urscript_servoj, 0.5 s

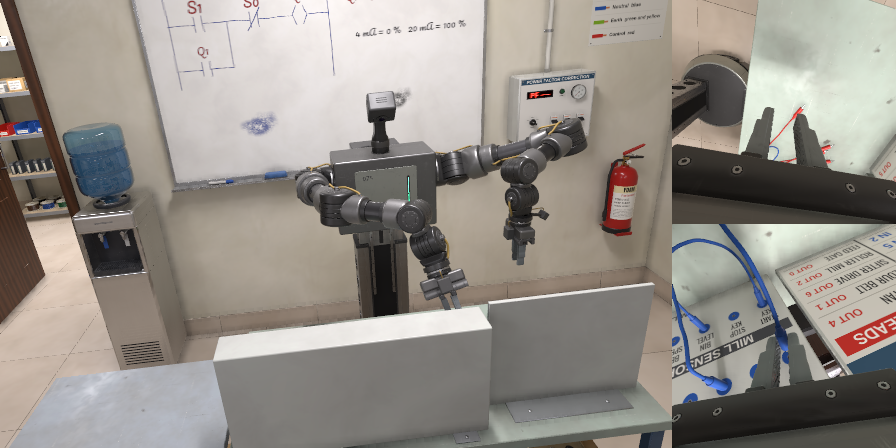R joints 97 -6 -94 56 -64 -12 155, 709 67 231, 50 22 -84, 1 97 26, 11. L joints 125 55 -123 131 -75 13 72, 399 360 212, 0 0 -100, 100 0 0, 24. Torso joints 739. Base. Camera 1724 -261 960, -92 4 -39, 8 99 -9
servoj([1.6980, -0.0975, -1.6451, 0.9765, -1.1105, -0.2013, 2.7068]) # right
rq_move(230) # right
servoj([2.1892, 0.9582, -2.1529, 2.2913, -1.3028, 0.2208, 1.2613]) # left
rq_move(198) # left
set_torso([0.739])
set_base([0.000, 0.000, 0.0000])

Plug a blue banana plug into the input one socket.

servoj([1.6968, -0.0995, -1.6465, 0.9725, -1.1097, -0.2001, 2.7044]) # right
rq_move(255) # right
set_base([0.000, 0.000, 0.0002])
